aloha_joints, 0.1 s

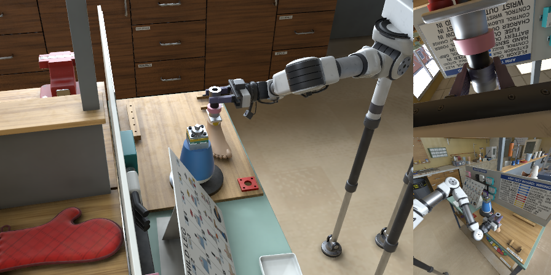R joints -25 101 129 128 7 -102 52, 759 -157 975, 100 0 1, 0 100 0, 39. Torso joints 668. Base. Camera 1105 1155 1865, -20 -76 -62, -97 23 3
[-0.430, 1.771, 2.244, 2.240, 0.128, -1.783, 0.910, 0.35, 0.668, 0.000, 0.000, 0.000]

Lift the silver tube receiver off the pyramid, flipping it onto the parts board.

[-0.430, 1.770, 2.245, 2.239, 0.129, -1.783, 0.910, 0.60, 0.668, 0.000, 0.000, 0.000]
